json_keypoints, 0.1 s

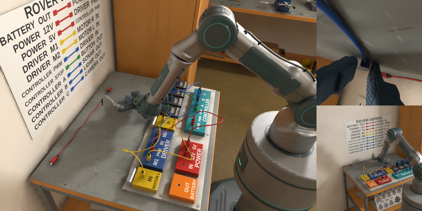R 713 -114 19, 58 -65 -49, 74 67 0, 20. Base. Camera 391 710 726, 16 -75 -65, -97 -25 5
{"arm": {"points": [643.4, -36.1, 78.1, 698.7, -127.1, 19.3, 728.2, -100.3, 19.2]}, "base": [0.0, 0.0, 0.000]}

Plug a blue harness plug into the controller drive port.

{"arm": {"points": [642.7, -36.6, 76.9, 705.0, -120.9, 17.7, 719.8, -107.5, 17.6]}, "base": [0.1, 0.0, 0.000]}
